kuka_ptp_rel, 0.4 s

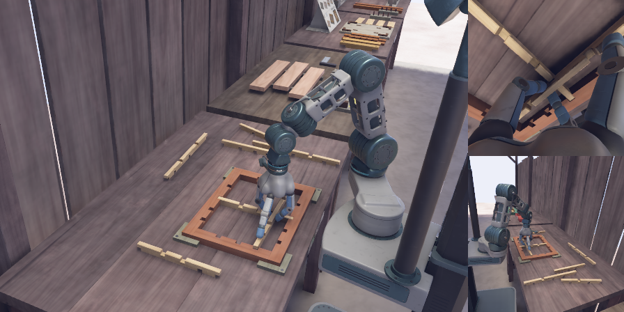R joints 60 -111 13 123 -1 44 -137, 339 106 33, -1 0 -100, -99 -16 1, 8, tips 0 -11 157, 120 0 141, 0 15 157, -121 0 140. Torso joints 536. Base. Camera -117 1122 876, 44 -74 -50, -85 -53 4

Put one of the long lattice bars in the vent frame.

PTP_REL {A1 -0.13, A2 0.15, A3 0.80, A4 0.27, A5 0.02, A6 -1.06, A7 -0.04}
GRIP(0.0)
